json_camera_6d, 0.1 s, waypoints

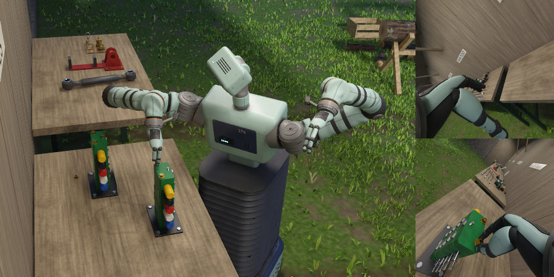R -174 78 1671, -5 86 50, 8 50 -86, 2, tips 11 30 105, 14 50 106, 6 38 57. L 314 26 1478, -18 96 22, 42 -13 90, 81, tips 13 11 103, 20 -88 105, 5 -90 105. Base. Camera 1157, 4 -86 -51
{"right": {"position": [-0.174, 0.078, 1.671], "rotation": [0.996, 0.004, 0.094, 0.079, 0.504, -0.860], "gripper": 0.002, "thumb": [0.011, 0.030, 0.105], "index": [0.014, 0.050, 0.106], "middle": [0.006, 0.038, 0.057]}, "left": {"position": [0.314, 0.026, 1.478], "rotation": [-0.890, -0.258, 0.376, 0.417, -0.127, 0.900], "gripper": 0.081, "thumb": [0.013, 0.011, 0.103], "index": [0.020, -0.088, 0.105], "middle": [0.005, -0.090, 0.105]}, "base": [0.000, 0.000, 0.000]}

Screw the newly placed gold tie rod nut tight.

{"right": {"position": [-0.174, 0.078, 1.671], "rotation": [0.996, 0.005, 0.094, 0.078, 0.505, -0.859], "gripper": 0.004, "thumb": [0.013, 0.027, 0.105], "index": [0.012, 0.054, 0.106], "middle": [0.006, 0.038, 0.057]}, "left": {"position": [0.313, 0.025, 1.479], "rotation": [-0.891, -0.265, 0.370, 0.412, -0.125, 0.903], "gripper": 0.081, "thumb": [0.013, 0.011, 0.103], "index": [0.020, -0.089, 0.104], "middle": [0.005, -0.090, 0.105]}, "base": [0.000, -0.001, 0.001]}
